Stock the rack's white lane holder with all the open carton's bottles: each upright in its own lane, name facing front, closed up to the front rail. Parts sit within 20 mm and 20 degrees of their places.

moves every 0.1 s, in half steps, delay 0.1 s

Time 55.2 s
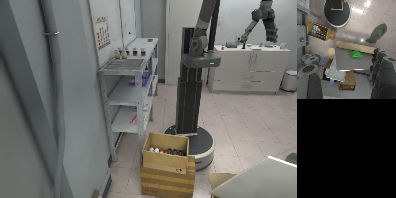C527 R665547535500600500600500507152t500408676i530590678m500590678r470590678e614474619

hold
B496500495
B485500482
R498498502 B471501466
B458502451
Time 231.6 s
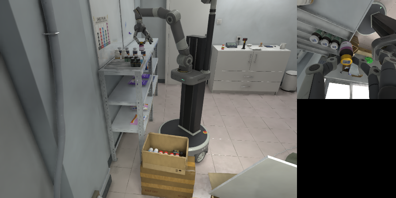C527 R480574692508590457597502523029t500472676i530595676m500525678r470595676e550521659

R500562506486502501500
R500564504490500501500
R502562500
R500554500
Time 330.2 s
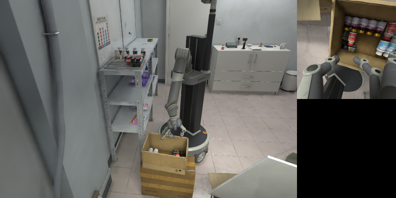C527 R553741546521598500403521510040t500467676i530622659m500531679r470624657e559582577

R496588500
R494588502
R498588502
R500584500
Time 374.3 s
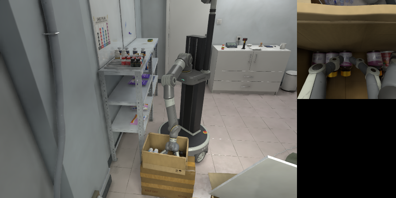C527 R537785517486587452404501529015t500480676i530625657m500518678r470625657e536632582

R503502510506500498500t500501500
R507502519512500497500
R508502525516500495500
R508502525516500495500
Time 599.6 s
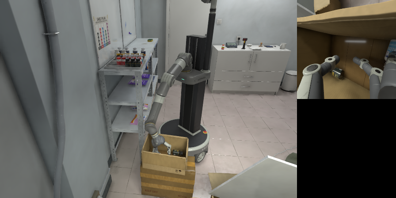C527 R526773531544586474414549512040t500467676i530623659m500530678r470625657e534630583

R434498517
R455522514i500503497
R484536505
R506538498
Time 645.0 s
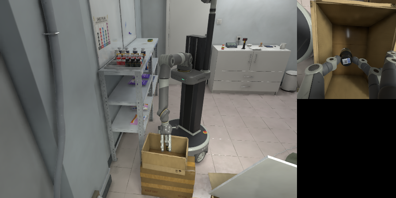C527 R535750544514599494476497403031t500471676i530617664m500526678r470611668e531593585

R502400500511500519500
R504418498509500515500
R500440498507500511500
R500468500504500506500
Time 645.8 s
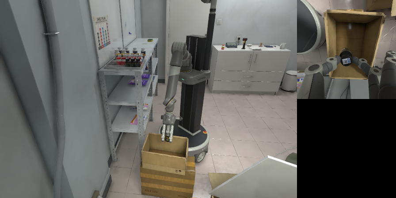C527 R535728544500600500476500403031t500471676i530617664m500526678r470611668e553570583

hold
R492474505500502500500t500505499m500494498
R483444513500504500500t500508498i500497502m500490497r500497502
R474414520500506500500i500495504m500489497r500495503
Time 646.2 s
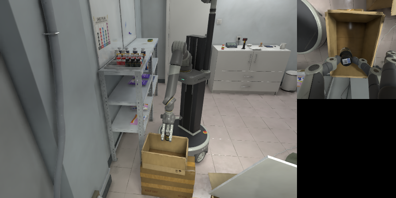C527 R534726545500600501475501403031t500471676i530617664m500525678r470611668e554568584

R470398528502508500500t500508498i500494504m500488497r500493504
R466386527502508500500i500493505r500493504
R466382527502510498500r500493504
R464378529502510498500i500494503m500488496r500493503
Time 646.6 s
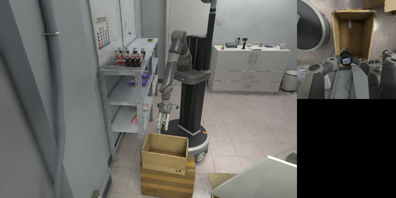C527 R527702551500600500469500405029t500472676i530610669m500525678r470603672e554552595

R464378529502510498500i500497502
R466378529502510498500i500497501r500496502
R464380529504510498500i500496502r500497502
R464380529504510500500e525452562
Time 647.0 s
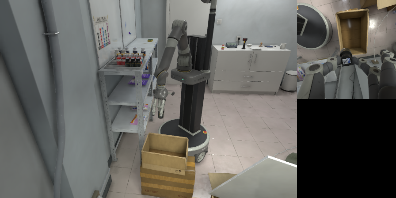C527 R520678556501600500463500407029t500472676i530606671m500525678r470597675e557536611

R464378529502510500500i500495502e525456560
R466378527502510498500e519464560
R464378529504510498500i500495502
R464380529504510498500i500495502
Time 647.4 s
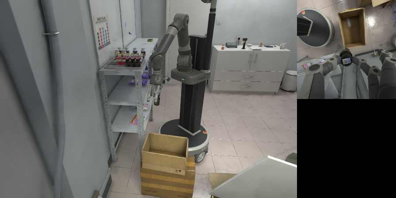C527 R512648564501600501455501411029t500472676i530599674m500525678r470595677e562525626

R464378529502510498500
R464378529502510500500
R461380531504510500500
R455386537504510498500
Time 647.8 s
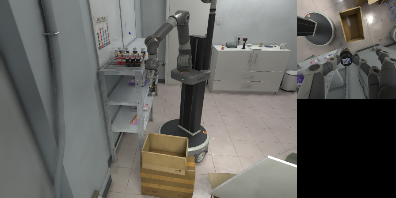C527 R504622570501600501448502414029t500472676i530595676m500525678r470595677e565520638

R446392542502510498500
R436400553502510498500
R429410561504510498500
R423418562504510500500
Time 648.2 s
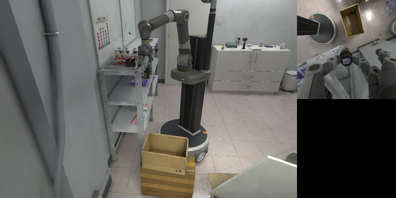C527 R492599581502600502442503419029t500472676i530594676m500525678r470595677e565519643

R419422564502510500500
R416426568502510498500
R414434571502510498500
R410448573502510500500
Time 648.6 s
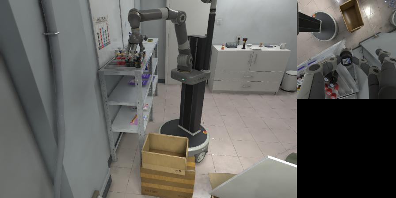C527 R474582595503600503436504423029t500472676i530594676m500525678r470595677e558520643

R408456577502510500500
R405462581502510500500
R403466583502510500500
R405474585502510500500
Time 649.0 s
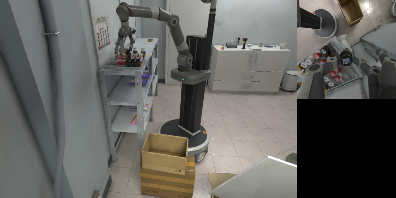C527 R454572612504600503430505429029t500472676i530594676m500525678r470595677e545525640

R407484585502508500500
R411498583502508500500
R418510578502506500500
R435514563
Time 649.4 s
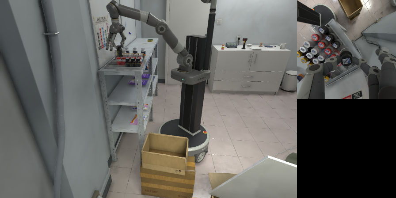C527 R434570630504600504426506433029t500472676i530594676m500525678r470595677e524537642

R454514545500502502500
R478508522
hold
hold
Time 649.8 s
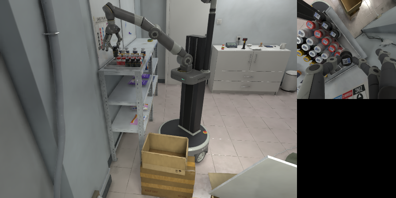C527 R426572639504600504425505434029t500472676i530594676m500525678r470595677e511547648

hold
hold
R500522500502500500500
R500548498
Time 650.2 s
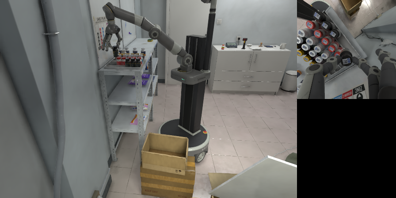C527 R426572639504600504425505434029t500472676i530594676m500525678r470595677e511547648

R500562496502500502500e540468479
R500564498e536472481
R500558500e527480488
R500550500
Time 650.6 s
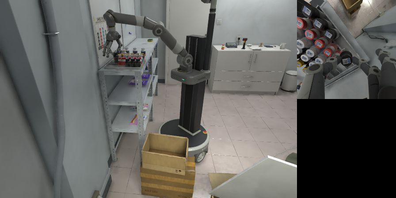C527 R426584638504600505425506434029t500472676i530594676m500525678r470595677e519541644

R500536500
R500522498
R500512494
R499510490
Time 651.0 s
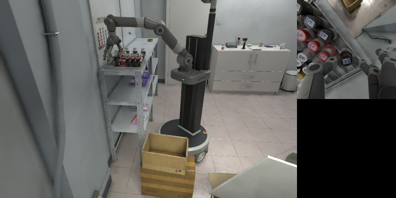C527 R426593638503600505425506434029t500472676i530594676m500525678r470595677e521539643

R500512494496500502500
R504516502492500501500
R507516515488500501500
R507514519484500503500
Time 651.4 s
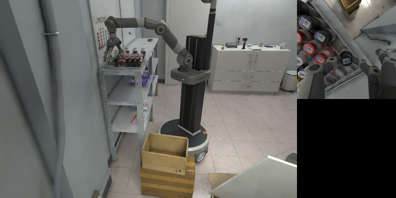C527 R426596637502600502425503434029t500472676i530594676m500525678r470595677e522538643

R503510514488500501500
R504504506494500502500
hold
R502500500
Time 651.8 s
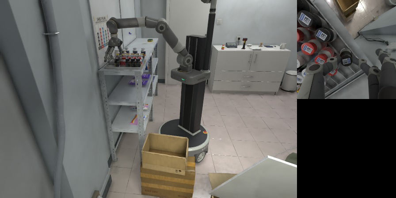C527 R427598640501600494425497434029t500472676i530594676m500525678r470595677e524535647

hold
hold
Rt500506498m500492497
R500500500t500502499m500497499
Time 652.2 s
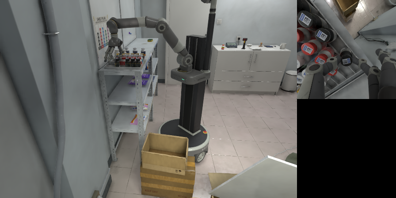C527 R427598640501600494425497434029t500472676i530594676m500525678r470595677e525535647

Rt500499500m500501500
Rt500498500m500502500
Rt500497500m500503500
Rt500496500m500503500
hold
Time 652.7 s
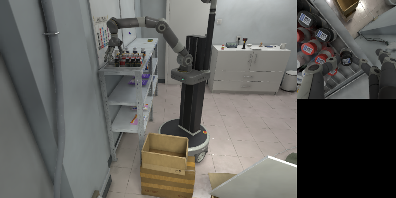C527 R427598640501600494425497434034t500470676i530594676m500527678r470595677e525535647

Rt500498500i500510495m500502500r500510495
Ri500517491r500517491
R500500500500508498500i500517491r500517490
R500500500502518498500t500499500i500516489m500501500r500513491
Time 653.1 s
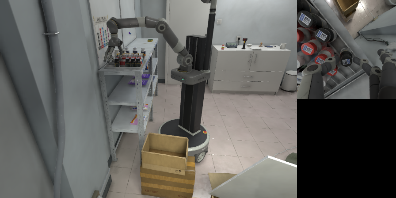C527 R427599640501600494425497434039t500467676i530603672m500530678r470604673e525535647

R500500502502528498500i500514489r500507495
R500500500502534498500i500511491r500507494
R498500500504536498500r500508494
R498500500504536500500i500504497m500501500
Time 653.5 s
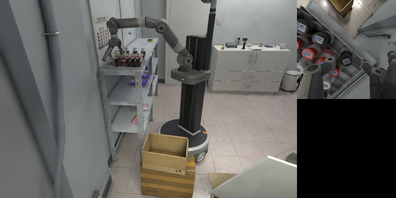C527 R427598640501600495413499450040t500467676i530621660m500531678r470614666e524536646

R500500502504536500500
R502498502502534500500r500505496
R500500502502534500500r500505495
R498500500502536498500t500499500m500501500r500505495
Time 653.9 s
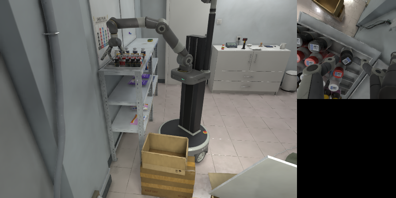C527 R427598640501600497403500476041t500467676i530625657m500531678r470619662e525536643

R498500500504536498500r500505496
R498500500504532500500r500503497
R500500502502526500500r500505496
R502500502502520500500r500502498
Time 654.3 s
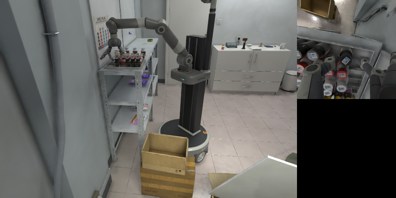C527 R426598640501600500400501502043t500466676i530625657m500532678r470623659e524537641

hold
R500500500500502500500
hold
hold
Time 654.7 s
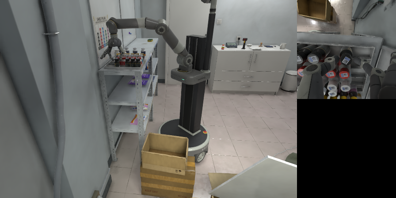C527 R426598641501600500401501512043t500466676i530625657m500532678r470624657e524537641

Rt500504500m500496500
Rt500505500m500495500
Rt500505500m500495500
Rt500505500m500495500
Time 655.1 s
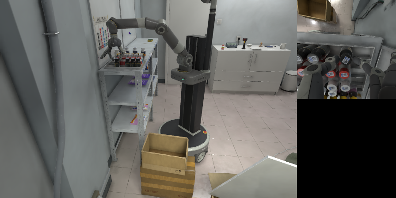C527 R426598641501600500401501511038t500468676i530625657m500530678r470624657e524537641

Rt500505500m500495500
Rt500501500m500495500
Rt500502499i500498502m500496498r500499501
Rt500503499i500493506m500495498r500494505
R500498500t500505499i500493506m500495498r500493506
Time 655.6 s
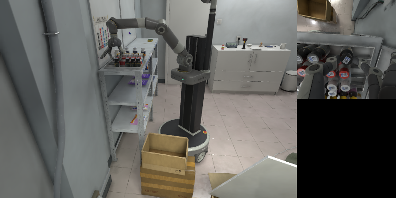C527 R426598641501600500401501511031t500471676i530625657m500526679r470624657e524537641

R502488500500494500500i500493506r500492506
R504478498500484500500i500494504r500493505
R506480498500472500500r500494504
R506492498500462500500i500497502m500494499r500495503
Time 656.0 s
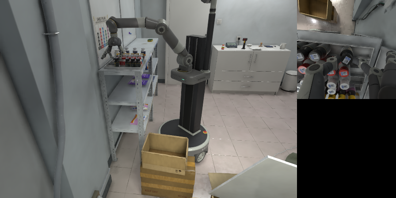C527 R427596641501600500400501506030t500472676i530616664m500526678r470615664e524537641

R508498501500460500500i500497502
R508498501500460500500
R508498499500458500500
R508500499500458500500
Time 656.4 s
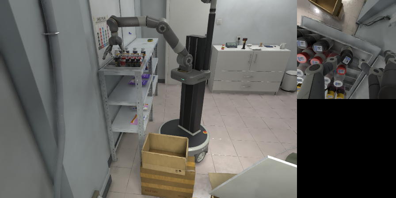C527 R428595640501600500402501480030t500472676i530613666m500526678r470611667e526535643

R508500499500460500500
R508500499500460500500
R508500499500460500500
R508498499500458500500
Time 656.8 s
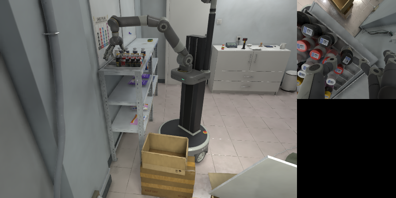C527 R430595640500600501415501447030t500472676i530611667m500526678r470610667e528533645

R508498499500458500500
R508500499500460500500e508494501
R508500501500460500500
R508498499500458500500
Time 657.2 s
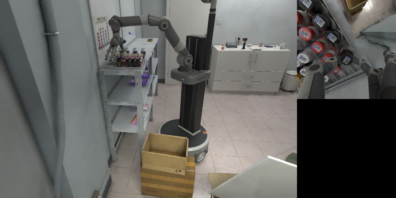C527 R432595640500600501437500423030t500472676i530611667m500526678r470610667e530531646

R508498499500460500500
R508500501500460500500
R508500499500460500500
R508498499500460500500
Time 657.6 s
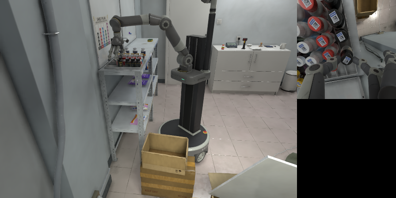C527 R433595640500600500464500407030t500472676i530611667m500526678r470610667e532530648

R508498499500458498500
R508500499500458498500
R508500499500460500500
R508500499500460500500
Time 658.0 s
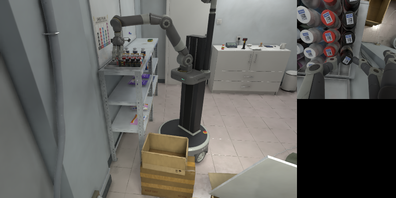C527 R435595639500600500496500400030t500472676i530611667m500526678r470610667e533529650

R508498499500458500500
R506500500500460500500
R508500501500460500500
R508498499500460500500
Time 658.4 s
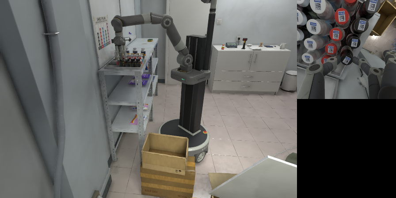C527 R437595639500600500527500404030t500472676i530611667m500526678r470610667e535527652

R508498497500460500500
R508502499500464500500
R504512500500478500500
R502522500500492500500
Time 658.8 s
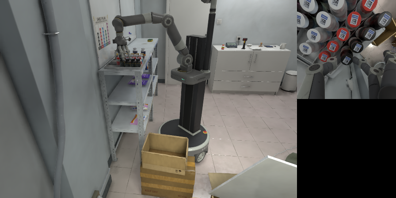C527 R439595639500600500555500416030t500472676i530611667m500526678r470610667e537526653

R500518500
hold
hold
hold
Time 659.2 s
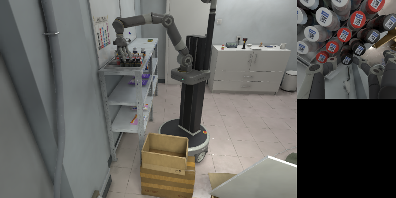C527 R439598639500600500558500418030t500472676i530611667m500526678r470610667e537526653

Rt500503499m500495499
Rt500501500m500498500
Rt500499500m500501500
Rt500498500m500502500
Rt500496500m500503500
Rt500496500m500504500
Ri500502498r500503498
Ri500508495r500508495
Ri500510493m500500499r500509494
Ri500509493r500509493
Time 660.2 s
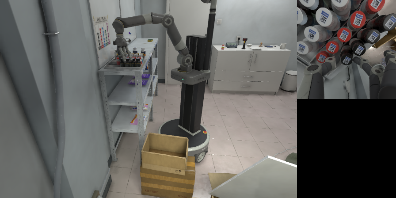C527 R439599639500600500557500418040t500467676i530614665m500531679r470614665e537526653

R500496500i500505496r500507495
R500476500i500505496r500505496
R502450500
R508432501r500501499
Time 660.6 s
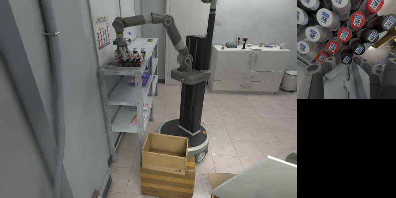C527 R439596639500600500558501418040t500467676i530623659m500530678r470624658e537526653

R516424505t500497499m500503500
R541434517i500502498
R568448527t500496500m500504500
R584456533t500496500m500504500
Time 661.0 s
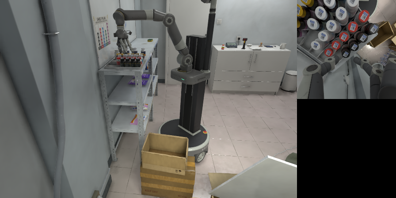C527 R443581641499600500558501418043t500466676i530623659m500532678r470624657e541524655

R588460533t500496500m500504500
R588464533t500495500i500503497m500504500
R588464533m500504500
R587462535t500495500m500505500
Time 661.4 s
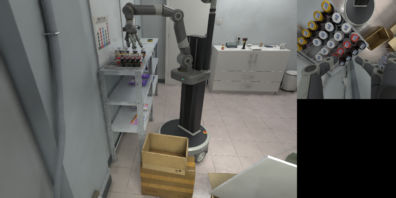C527 R462572648499600500558501418052t500461676i530623659m500537678r470624657e560517661

R587462535
R586464533t500494500m500505500
R582466531t500496500
R568474526t500495500m500504500
